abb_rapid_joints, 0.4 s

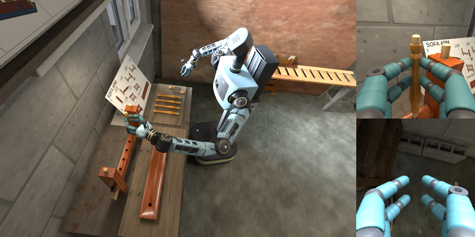R joints 84 139 -109 142 -109 46 -83, 270 -439 741, 45 0 -90, 0 -100 0, 19, tips 18 -18 131, 19 18 131, -19 17 131, -19 -17 131. L joints 61 48 -35 69 -56 43 -148, 702 272 1047, 72 -69 0, -69 -72 0, 7, tips 19 12 130, 19 -11 130, -19 -13 131, -19 13 130. Torso joints 539. Base. Camera 573 805 1742, -14 -59 -80, -99 16 5
T_ROB_R: MoveAbsJ [84.1,138.9,-109.3,142.1,-109.0,46.0,-83.3], vmax, fine, tool0;
T_ROB_R: g_MoveTo 19.2;
T_ROB_R: Set_thumb [18.3,-17.8,131.5];
T_ROB_R: Set_index [18.6,17.5,131.3];
T_ROB_R: Set_middle [-18.6,17.3,131.1];
T_ROB_R: Set_ring [-18.6,-17.4,130.9];
T_ROB_L: MoveAbsJ [60.6,48.0,-34.5,69.3,-56.4,42.6,-147.8], vmax, fine, tool0;
T_ROB_L: g_MoveTo 6.9;
T_ROB_L: Set_thumb [18.7,11.7,129.9];
T_ROB_L: Set_index [18.6,-11.5,130.2];
T_ROB_L: Set_middle [-18.6,-13.0,130.6];
T_ROB_L: Set_ring [-18.6,13.0,130.5];
Set_torso [539.4];
Set_base [0.0,0.0,0.0];

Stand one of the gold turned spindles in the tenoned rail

T_ROB_R: Set_thumb [18.3,-17.6,131.9];
T_ROB_R: Set_index [18.6,17.8,131.4];
T_ROB_R: Set_middle [-18.6,17.2,131.2];
T_ROB_R: Set_ring [-18.6,-18.1,130.6];
T_ROB_L: MoveAbsJ [60.3,48.0,-34.5,69.6,-56.5,42.3,-147.9], vmax, fine, tool0;
T_ROB_L: g_MoveTo 0.0;
T_ROB_L: Set_thumb [18.8,-1.7,124.0];
T_ROB_L: Set_index [18.6,9.9,119.2];
T_ROB_L: Set_middle [-18.6,10.5,118.5];
T_ROB_L: Set_ring [-18.6,-9.6,118.4];
Set_base [0.0,-0.1,0.0];
